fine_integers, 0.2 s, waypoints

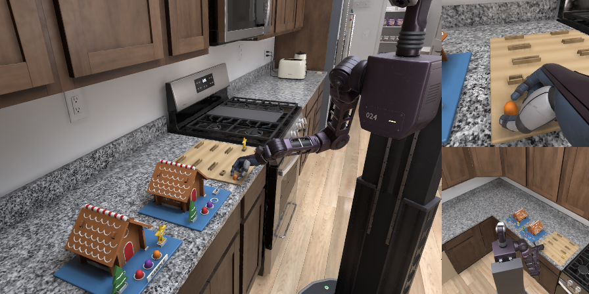R 334 -426 939, 67 0 -74, 0 -100 1, 15, tips 13 20 105, 13 59 105, 5 37 62, -8 34 55, -18 33 50. Base. Camera 995 409 1544, -53 -75 -41, -81 58 -1
33410,-42646,93943,29289,52,11236,1529,1300,1992,10474,1323,5883,10542,548,3680,6242,-826,3354,5527,-1828,3299,4960,0,0,0

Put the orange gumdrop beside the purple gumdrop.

33391,-42656,93972,29287,54,11231,845,1242,2498,10475,1265,5380,10542,562,3702,6200,-829,3356,5457,-1793,3307,4909,4,12,-4
